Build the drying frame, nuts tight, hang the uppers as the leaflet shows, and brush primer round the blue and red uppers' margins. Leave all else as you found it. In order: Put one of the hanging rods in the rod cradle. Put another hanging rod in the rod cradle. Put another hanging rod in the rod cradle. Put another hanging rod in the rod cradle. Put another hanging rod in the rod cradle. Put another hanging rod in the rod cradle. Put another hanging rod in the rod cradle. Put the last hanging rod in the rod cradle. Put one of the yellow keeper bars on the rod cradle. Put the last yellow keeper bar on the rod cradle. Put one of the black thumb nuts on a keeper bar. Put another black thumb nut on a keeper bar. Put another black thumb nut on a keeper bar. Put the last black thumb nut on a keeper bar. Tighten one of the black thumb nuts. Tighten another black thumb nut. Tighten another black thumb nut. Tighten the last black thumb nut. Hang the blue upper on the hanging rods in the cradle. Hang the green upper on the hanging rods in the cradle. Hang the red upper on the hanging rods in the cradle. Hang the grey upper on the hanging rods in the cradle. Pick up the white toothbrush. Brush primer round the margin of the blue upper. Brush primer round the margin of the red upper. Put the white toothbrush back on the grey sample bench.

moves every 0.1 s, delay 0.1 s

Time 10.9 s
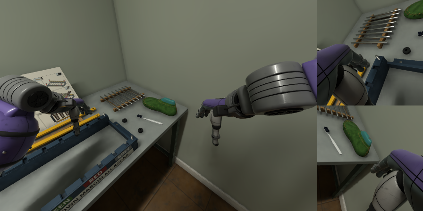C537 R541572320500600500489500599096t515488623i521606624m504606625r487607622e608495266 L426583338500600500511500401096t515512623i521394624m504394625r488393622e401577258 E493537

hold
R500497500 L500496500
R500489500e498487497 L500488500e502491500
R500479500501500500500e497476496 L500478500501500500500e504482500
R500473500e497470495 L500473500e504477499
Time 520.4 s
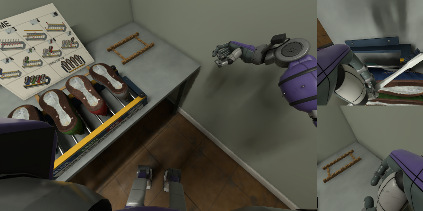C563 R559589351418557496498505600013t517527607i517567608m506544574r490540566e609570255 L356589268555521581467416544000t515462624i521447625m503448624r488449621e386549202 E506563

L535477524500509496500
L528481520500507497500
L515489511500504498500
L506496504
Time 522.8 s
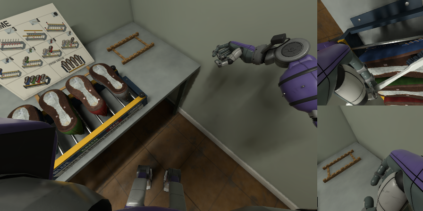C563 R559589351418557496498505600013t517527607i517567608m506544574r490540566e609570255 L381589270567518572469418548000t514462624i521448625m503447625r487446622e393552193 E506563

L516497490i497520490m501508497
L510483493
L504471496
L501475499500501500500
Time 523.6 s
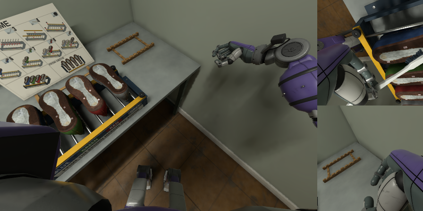C563 R559589351418557496498506600013t517527607i517567608m506544574r490540566e609570255 L391578263567518572470418549000t515462624i523448625m504447625r487447621e400548184 E506563

L526505477
L518515484
L513520488t503465482m501508496
L511519489
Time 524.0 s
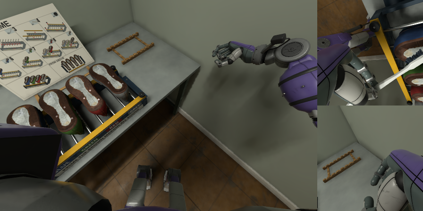C563 R559589351418557496498505600013t517527607i517567608m506544574r490540566e609570255 L402580254567518572470418549000t515462624i523448625m504447625r487447621e412549175 E506563

L511515488
L512509490m500509495
L511504493
L510501495
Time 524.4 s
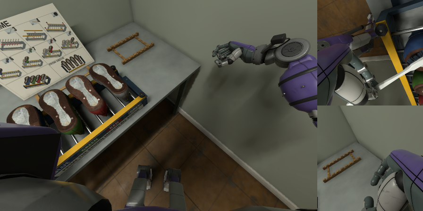C563 R559589351418557496498505600013t517527607i517567608m506544574r490540566e609570255 L407587249567518572470418548000t515462624i523448625m504447625r487447622e419551172 E506563

L510500497t504464481i497519490m501508496r501507497
L512500499
L512497500
L509483500i498521489
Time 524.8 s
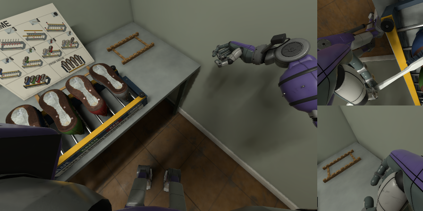C563 R559589351418557496498505600013t517527607i517567608m506544574r490540566e609570255 L412587248567518572470418549000t515462624i521448625m504447625r487447622e423551170 E506563

L504471499
L501475499
L498486502
L485493514
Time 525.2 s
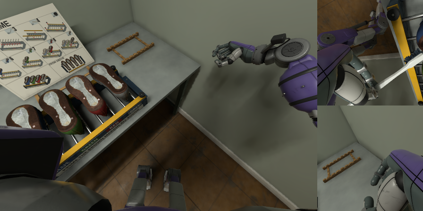C563 R559589351418557496498505600013t517527607i517567608m506544574r490540566e609570255 L414578247567519572470418549000t516462624i522447625m504448625r488449621e423546168 E506563

L472496526e464506520
L465500533e457507527
L465503534
L465505534
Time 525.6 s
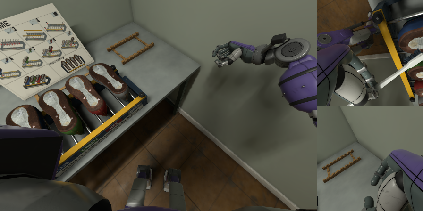C563 R559588351418557496498505600013t517527607i517567608m506544574r490540566e609570255 L405576256567518572470418549000t516462624i522447625m504448625r488449621e411546175 E506563

L465505533
L465505534
L465505534
L465505533
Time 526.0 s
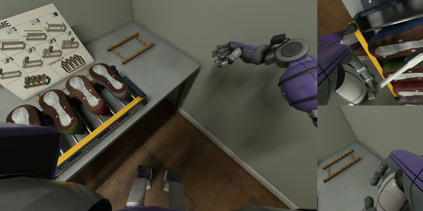C563 R559589351418557496498505600013t517527607i517567608m506544574r490540566e609570256 L389579271567518572470418549000t516462624i522447625m504448625r488449621e395547189 E506563

L465505532
L465505533
L466505533
L471508528
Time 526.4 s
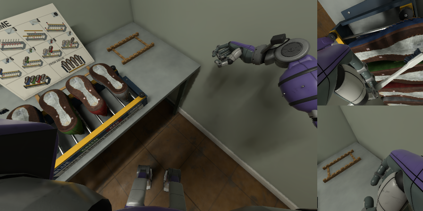C563 R559589351418557496498505600013t517527607i517567608m506544574r490540566e609570256 L374581286568518572470418549000t516462624i522447625m504448625r488449621e383546207 E506563

L477512522
L491517508
L504521495
L511519488
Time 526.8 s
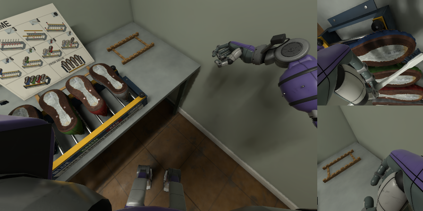C563 R559589351418557496499505600013t517527607i517567608m506544574r490540566e609570255 L365586295568518572470418549000t516462624i522447625m504448625r488449621e378545220 E506563

L512515488
L510510496
L509506504
L511502507
